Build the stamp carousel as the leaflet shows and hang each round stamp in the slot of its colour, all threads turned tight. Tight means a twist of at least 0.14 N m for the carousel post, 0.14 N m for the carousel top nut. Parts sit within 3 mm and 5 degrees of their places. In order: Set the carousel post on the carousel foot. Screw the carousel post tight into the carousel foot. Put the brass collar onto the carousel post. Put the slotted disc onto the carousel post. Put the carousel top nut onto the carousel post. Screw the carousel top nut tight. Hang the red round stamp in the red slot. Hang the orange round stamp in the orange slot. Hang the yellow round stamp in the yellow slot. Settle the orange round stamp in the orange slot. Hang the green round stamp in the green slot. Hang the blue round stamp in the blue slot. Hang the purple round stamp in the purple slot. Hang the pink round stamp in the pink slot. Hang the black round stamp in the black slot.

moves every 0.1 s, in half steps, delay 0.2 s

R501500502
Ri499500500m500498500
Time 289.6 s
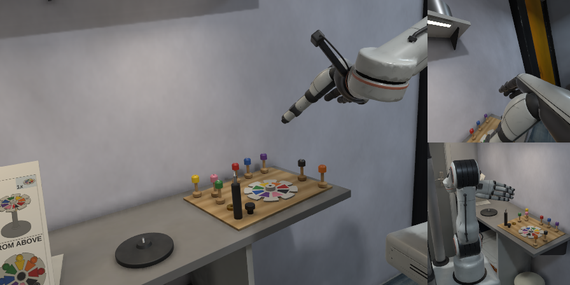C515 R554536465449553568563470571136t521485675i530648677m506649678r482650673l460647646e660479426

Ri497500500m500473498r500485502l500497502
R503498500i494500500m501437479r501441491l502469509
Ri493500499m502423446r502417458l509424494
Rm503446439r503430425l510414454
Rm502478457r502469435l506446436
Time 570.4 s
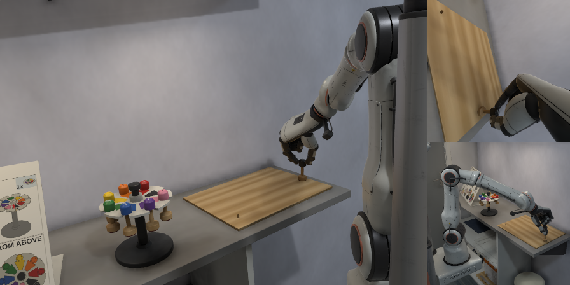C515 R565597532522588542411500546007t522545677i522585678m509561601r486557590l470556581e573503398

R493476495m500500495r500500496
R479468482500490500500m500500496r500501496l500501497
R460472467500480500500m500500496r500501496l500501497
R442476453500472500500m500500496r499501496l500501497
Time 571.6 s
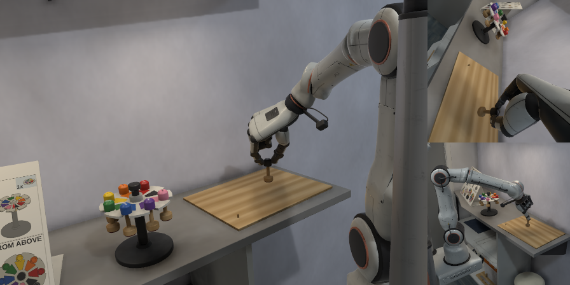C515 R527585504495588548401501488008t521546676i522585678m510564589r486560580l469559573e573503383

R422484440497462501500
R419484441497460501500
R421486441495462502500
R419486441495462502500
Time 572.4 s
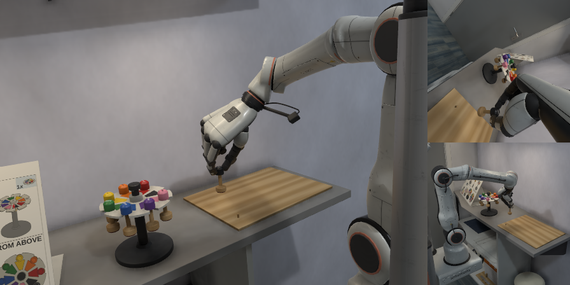C515 R492579479472588538421501439008t521546676i522585678m510564589r485561580l469559572e575503387

R424488445497466503500
R431490448498472504500
R439492454498482504500
R453494462498490504500
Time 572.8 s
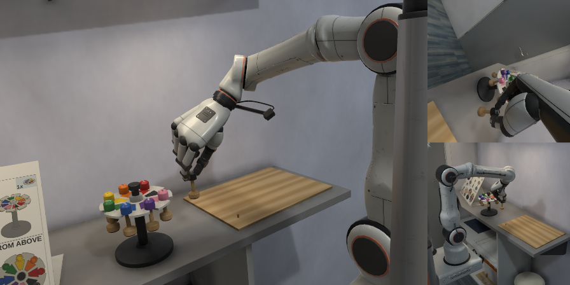C515 R475576467464588530438501421008t521546676i522585678m510564589r485561580l469559572e572503393

R466498472
R481498483
hold
hold
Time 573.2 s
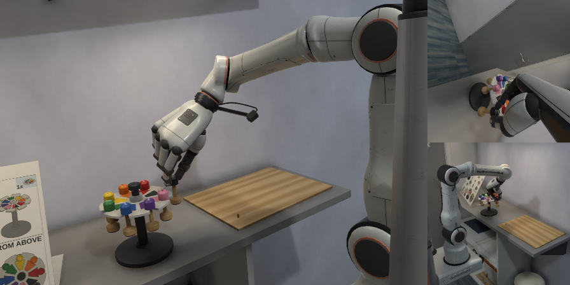C515 R467575460462588528442500419008t521546676i522585678m510564589r485561580l469559572e571503394

hold
hold
R492500492t503518495i503483495
R482500486t502520494i503481494
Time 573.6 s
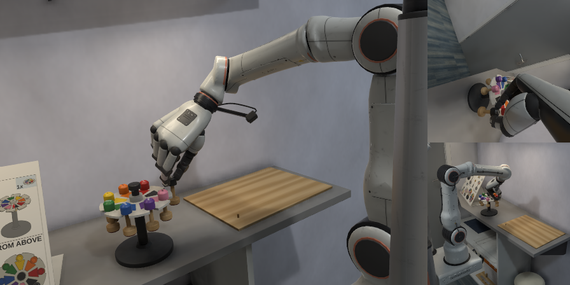C515 R467575460462588528442500419008t521546676i522585678m510564589r485561580l469559572e572503394

R479500484i503480494
R479498482t502520494
R481500483
R483500484
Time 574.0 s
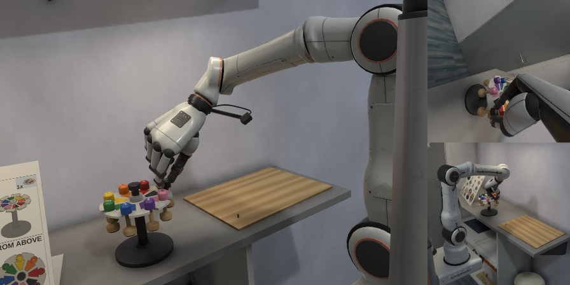C515 R462576457462588528442500419007t522546676i522585679m510564589r485561580l469559572e571503394

R491504490
R497506497
hold
R501502498
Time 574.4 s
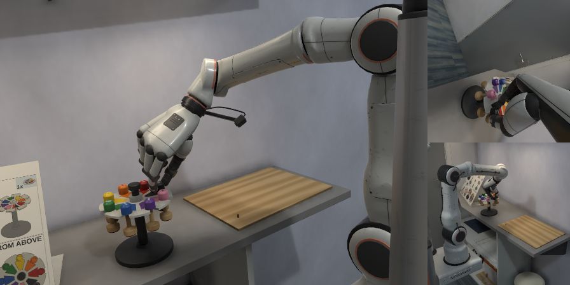C515 R460577455462588528442500419007t522546676i522585679m510564589r485561580l469559572e571503394

hold
hold
Rt502515496i503485495
R499500497498502499500t501505499i501495499
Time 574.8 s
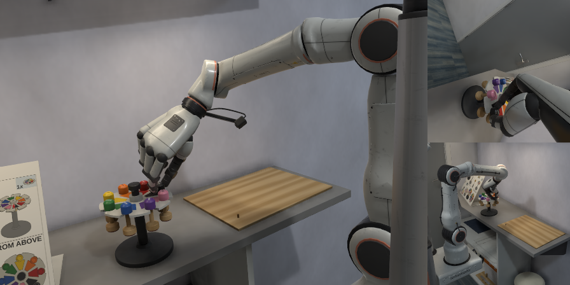C515 R460577455462588528442500419007t522546676i522585679m510564589r485561580l469559572e571503394

R499500497498504499500t500499500i500501500
R501500498500504500500t500499500i499502500
Rt500499500i499503500
R500496500500502500500t500499500i499503500
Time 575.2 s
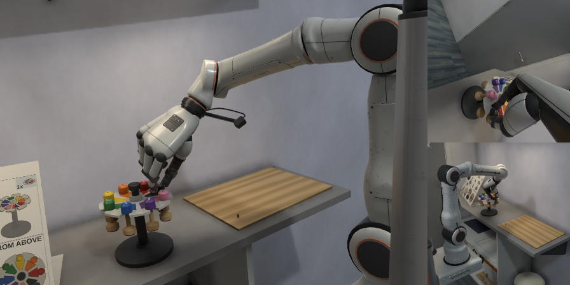C515 R460577455463588528440500420011t522543677i522586678m510564589r485561580l469559572e571503394

R502482501500504500500t500496500i499508500m500499502r500499502l500499502
R505464502500504500500t500491499i499512499m499501505r500500505l500500504
R518446510500510500500t500493500i500508500m499500507r500499506l500498504
R532442523500520500500t500498500i500503500m500496508r501495506l501497508
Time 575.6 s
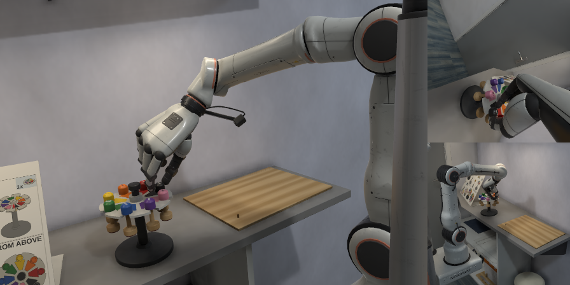C515 R461572455464589529437500422022t521537676i521596678m509564592r485560583l468559575e572503393

R551444538500534500500i500499500m500498509r501496506
R565456550499544497500r500499506l500501504
R563464550498544499500m499502505r500501505l501500503
R554472541500538500500m500500503r500500503
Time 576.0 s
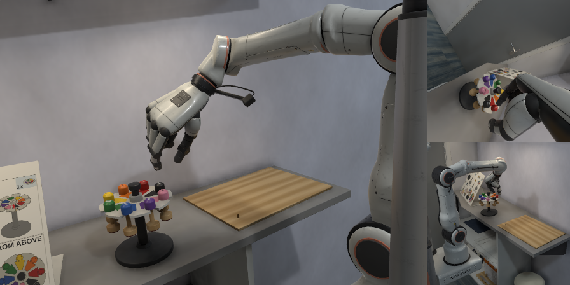C515 R472561465473589537419499442022t522537677i521597678m509562602r486557591l469557582e578503386

R541480531501528498500m500500503r500500502
R526488520502518496500
R513494510
hold
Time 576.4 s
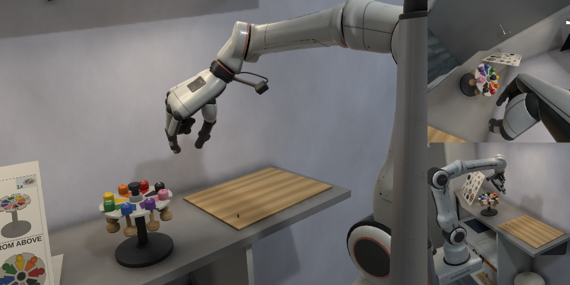C515 R480557470480589540410499457022t522537677i521597678m509562605r486557593l470556584e581504381

R502498501
hold
R500500500500502500500
hold
hold
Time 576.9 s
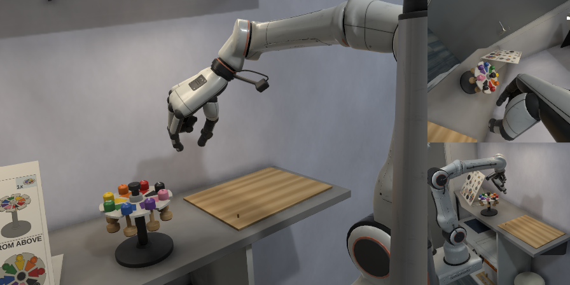C515 R480557471481589541409500458022t522537677i521597678m509562605r486557594l470556584e581504381

hold
hold
hold
hold
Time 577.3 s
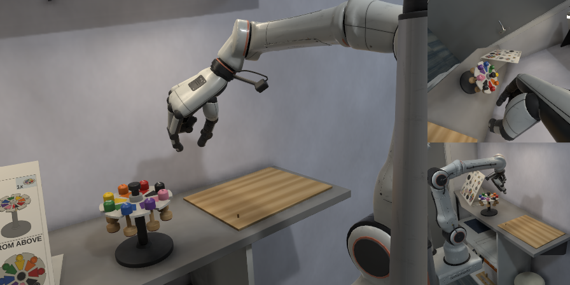C515 R480557471482589541409500459022t522537677i521597678m509562605r486557594l470556584e581504380

hold
hold
hold
hold
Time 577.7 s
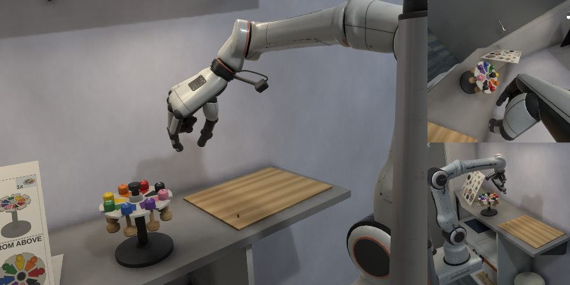C515 R480557471482589541409500459022t522537677i521597678m509562605r486557594l470556584e582504380

done
